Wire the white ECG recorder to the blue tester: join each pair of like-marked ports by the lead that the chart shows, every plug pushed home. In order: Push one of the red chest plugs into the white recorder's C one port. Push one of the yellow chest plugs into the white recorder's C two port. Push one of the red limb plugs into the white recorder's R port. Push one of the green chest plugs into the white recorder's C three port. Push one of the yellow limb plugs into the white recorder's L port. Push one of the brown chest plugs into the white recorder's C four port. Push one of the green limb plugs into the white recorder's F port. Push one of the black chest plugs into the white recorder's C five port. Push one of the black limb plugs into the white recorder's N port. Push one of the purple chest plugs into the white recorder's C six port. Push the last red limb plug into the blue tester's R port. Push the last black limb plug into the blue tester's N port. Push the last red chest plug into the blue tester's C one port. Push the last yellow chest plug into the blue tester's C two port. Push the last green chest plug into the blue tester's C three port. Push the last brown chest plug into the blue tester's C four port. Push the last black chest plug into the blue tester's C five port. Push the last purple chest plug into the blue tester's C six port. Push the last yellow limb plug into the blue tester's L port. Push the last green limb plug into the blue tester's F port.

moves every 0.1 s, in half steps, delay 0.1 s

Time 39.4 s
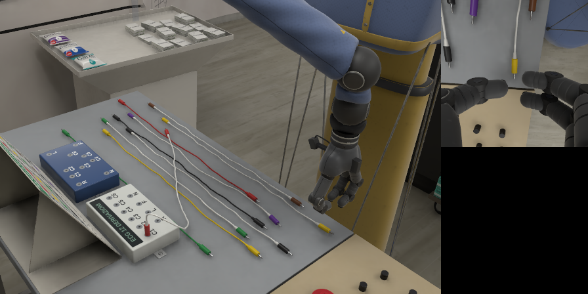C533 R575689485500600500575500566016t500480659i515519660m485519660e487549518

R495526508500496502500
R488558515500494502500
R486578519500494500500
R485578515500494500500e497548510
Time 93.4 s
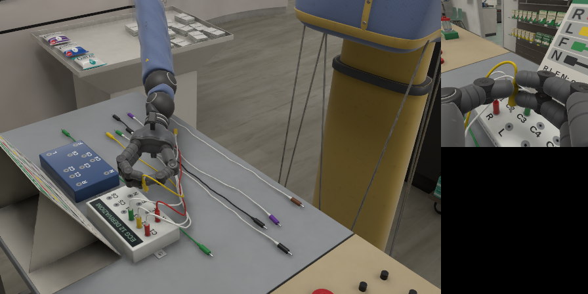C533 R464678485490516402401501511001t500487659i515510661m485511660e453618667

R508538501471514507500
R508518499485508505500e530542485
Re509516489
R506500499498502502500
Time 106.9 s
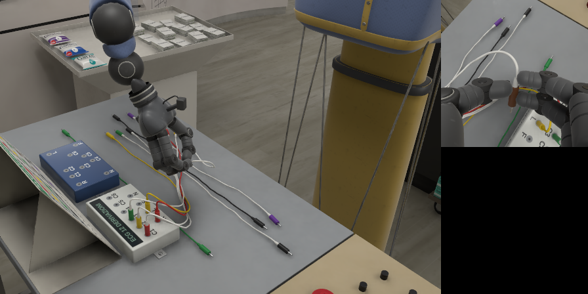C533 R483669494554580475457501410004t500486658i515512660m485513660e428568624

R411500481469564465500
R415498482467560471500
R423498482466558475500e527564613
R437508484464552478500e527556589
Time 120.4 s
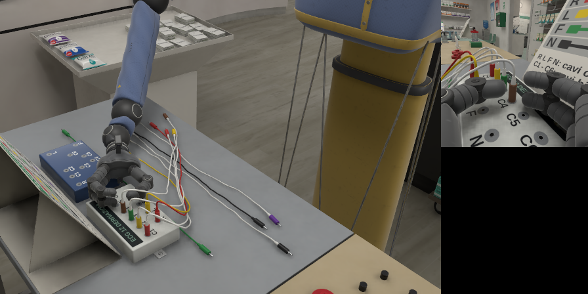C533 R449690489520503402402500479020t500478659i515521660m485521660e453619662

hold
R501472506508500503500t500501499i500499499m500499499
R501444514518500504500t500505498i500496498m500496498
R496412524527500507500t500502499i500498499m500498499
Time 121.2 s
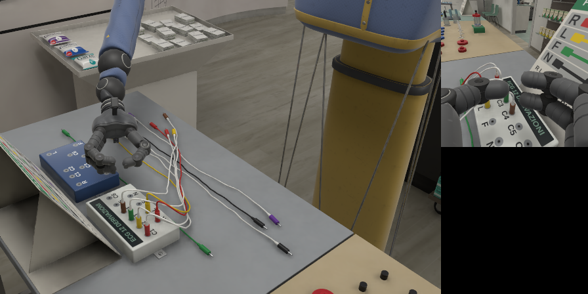C533 R450668494525533409404499473014t500481658i515518659m485518659e440592672

R521462492535462513500t500499501
R526478484533456515500
R530490479531452515500
R533490475530450519500
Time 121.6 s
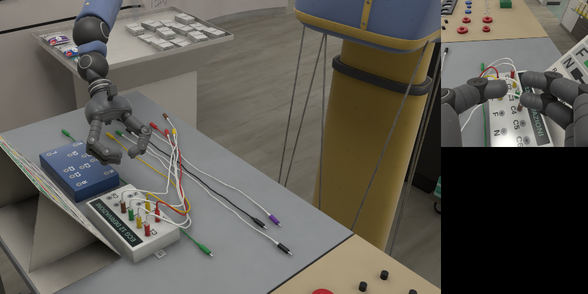C533 R454664493541553426413499450015t500480658i515518660m485518660e434583663

R535492473530448521500e470438354
R539490472530446527500
R541488470529442531500
R543490470527438535500
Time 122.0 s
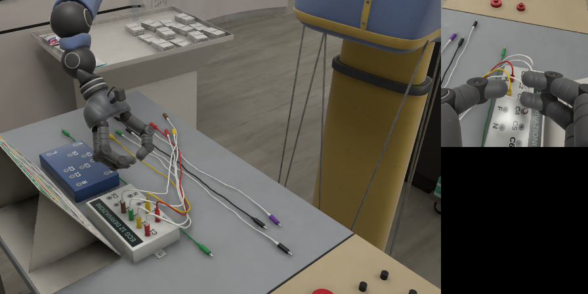C533 R462664488553575460442498419016t500480658i515518660m485518660e428568627

R545490468522434538500
R549494469518432542500e526414318
R549496471512430539500
R547500472508428537500
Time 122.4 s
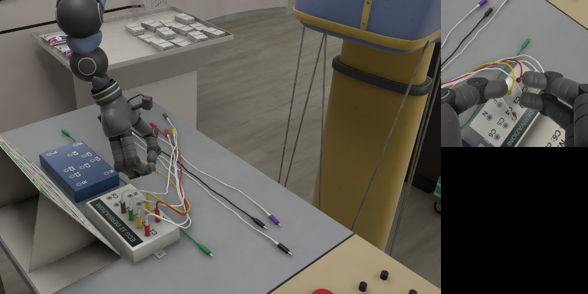C533 R470664483543589489480498402016t500480658i515518660m485518660e430556601

R547504474503426532500
R547508474499424526500e552452379
R543512476496422522500e551456394
R540514478494422518500
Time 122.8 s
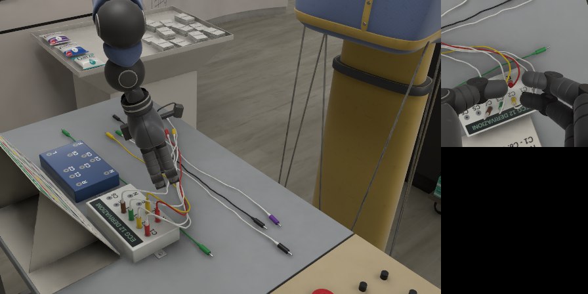C533 R479666477522597509541499409016t500480658i515518660m485518660e441542569

R538516480495422512500
R538520482495422510500
R536518481493422507500e540480440
R538518482491422505500e535478449
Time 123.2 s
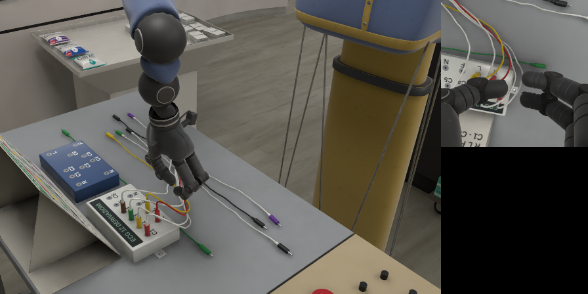C533 R486671473509599513584500446016t500480658i515518660m485518660e449537555

R538518482491424505500
R538518484492424503500e525500466
R536518481490422501500e518502476
R534520483490422499500
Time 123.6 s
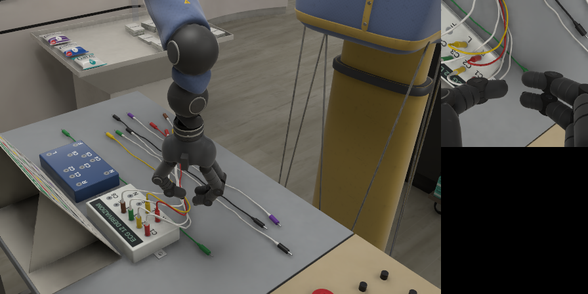C533 R493675469500600509600500500016t500480658i515518660m485518660e455535548

R536518483490424499500
R536520483490424497500
R534526485490426497500
R527534487492440497500e514504483
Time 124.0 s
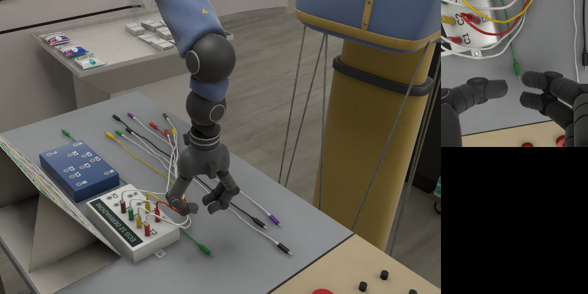C533 R500680465499600502584500554016t500480658i515518660m485518660e458533544

R517546494496466498500e512522485
R506542497
R504522500
R502500500498500500500
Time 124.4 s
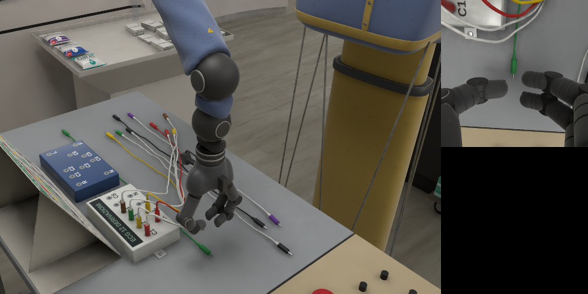C533 R502689464500600500575500566016t500480658i515518660m485518660e460537541

hold
hold
R495526506
R489558511500498500500
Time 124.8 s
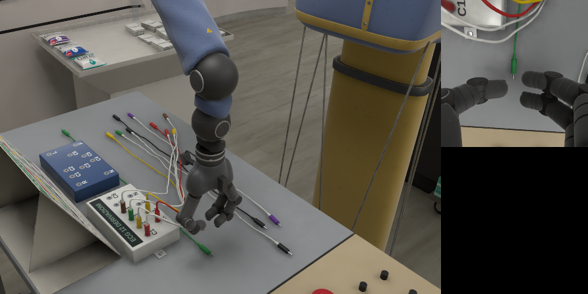C533 R501690465500600500575500566016t500480658i515518660m485518660e460538542

R486580517
R488580517500498500500
R493564511e502560504
R500542504e499558508
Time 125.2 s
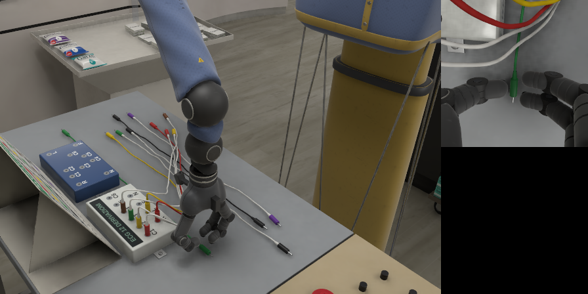C533 R498707468501600501574499567016t500480658i515518660m485518660e460551542

R502520500e497540510
Re500520504
Ri500501501
Rm500501501
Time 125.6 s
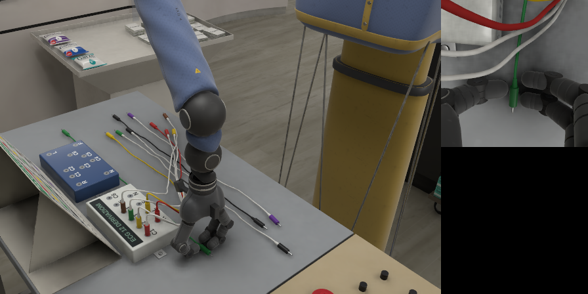C533 R498709468500600500574500567015t500480658i515518659m485518659e459555544

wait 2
R502502500t500504501i500497501m500497501
Ri500496501m500496501
Rt500504501
Rt500504500i500495500m500495500
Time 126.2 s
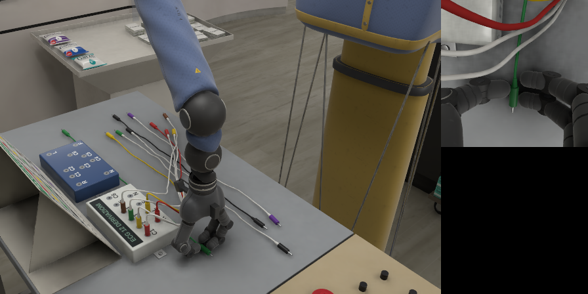C533 R498709468500600500574500567008t500484658i515515660m485515660e459555544

R502504502i500495500m500495500
Rt500498500m500500501
Rt500502499i500498499m500498499
Rt500509495i500493496m500492496
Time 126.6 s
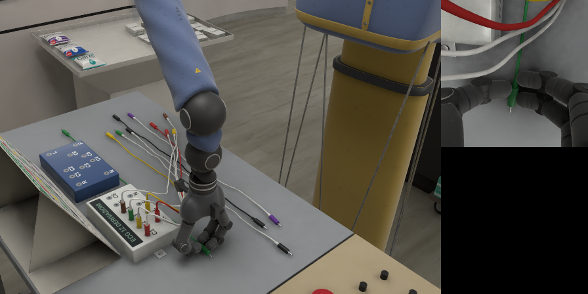C533 R499709468500600500574500567005t500484658i515512660m485513659e459555544

Rt500516490i500488493m500488493
Rt500517490i500487493m500486493
R502498500t500515491i500488494m500488494
R502480500t500512493i500490495m500490495
